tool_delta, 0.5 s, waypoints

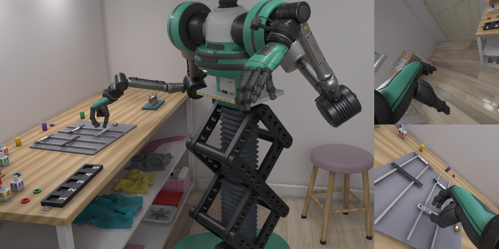R -397 520 1633, -3 100 2, -95 -4 32, 20, tips 15 30 124, 24 65 125, 7 65 126, -10 40 66, -21 39 60. L 158 243 916, 0 100 0, 79 0 62, 96, tips 15 12 123, 21 -106 124, 4 -106 125, -13 -107 122, -28 -104 102. Base. Camera 576, -1 31 95, 100 4 0

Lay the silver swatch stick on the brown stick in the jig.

R500500529500500500499t500501500i500500500m500499500r500500500l501500499 L500500500 B500500500
